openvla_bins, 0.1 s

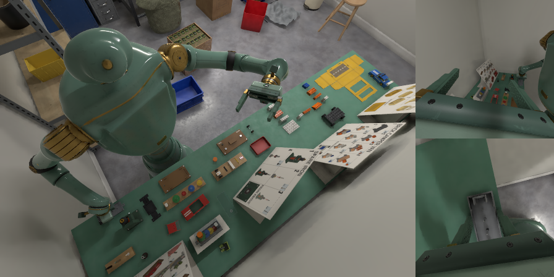R -535 404 987, -26 53 81, -56 -77 32, 53. L 163 -92 658, -51 82 -27, -80 -34 49, 110. Base. Camera 1092, 2 -38 -93

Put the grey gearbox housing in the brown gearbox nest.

128 126 124 128 128 128 93 128 128 128 128 128 128 255 128 128 128
